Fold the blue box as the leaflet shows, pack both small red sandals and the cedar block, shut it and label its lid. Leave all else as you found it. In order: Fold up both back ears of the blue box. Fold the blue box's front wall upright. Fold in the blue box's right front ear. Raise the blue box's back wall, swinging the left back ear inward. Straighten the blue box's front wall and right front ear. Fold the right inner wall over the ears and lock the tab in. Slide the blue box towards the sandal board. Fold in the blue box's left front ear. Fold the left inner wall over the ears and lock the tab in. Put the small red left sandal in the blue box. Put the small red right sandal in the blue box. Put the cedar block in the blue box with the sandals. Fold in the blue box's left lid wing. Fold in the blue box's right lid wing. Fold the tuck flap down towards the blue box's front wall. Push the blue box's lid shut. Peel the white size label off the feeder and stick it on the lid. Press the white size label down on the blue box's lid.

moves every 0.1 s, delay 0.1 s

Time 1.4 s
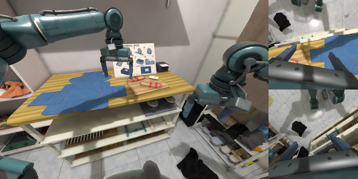C535 R566571302500600499401500515110e627528261 L485552347500600500401500516110e422509306 E509535

hold
R500498500 L500498500
R500493500e500493500 L500493500e500493500
R500486500e500485500 L500486500e500485500
R500479500e500479500 L500479500e500479500
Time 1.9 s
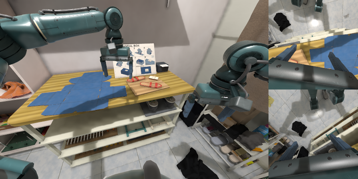C535 R566571302500600499401500515110e627528261 L485551347500600500401500516110e422509306 E509535

R500475500e500477500 L500475500e501477500
R500473500e499476500 L500473500e501476500
R500475500e500477500 L500475500e500477500
R500477500e500477500 L500477500e500478500
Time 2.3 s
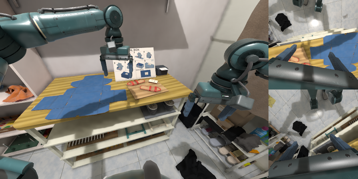C535 R566570302500600499401500515110e627527261 L485550347500600500401500516110e422508306 E509535

R500478500e500478500 L500478500e500478500
R500479500e500479500 L500479500e500478500
R500479500e500479500 L500478500e500478500
R500480500e500479500 L500479500e500479500
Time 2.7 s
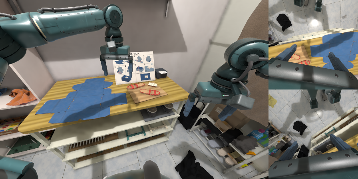C535 R566570302500600499401500515110e627527261 L485550347500600500401500516110e422508306 E509535

R500480500e500479500 L500480500e500479500
R500479500e500479500 L500479500e500479500
R500479500e500479500 L500479500e500479500
R500482500e500480500 L500483500e499480500
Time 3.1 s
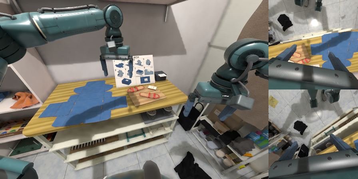C535 R566570302500600499401500515110e627527261 L485550347500600500401500516110e422508306 E509535

R500489500e501485500 L500490500e498485501
hold
hold
hold
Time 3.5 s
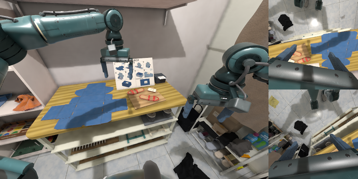C535 R566572302500600499401500515110e627528261 L485552347500600500401500516110e422509307 E509535

hold
hold
B502501502
B509505512
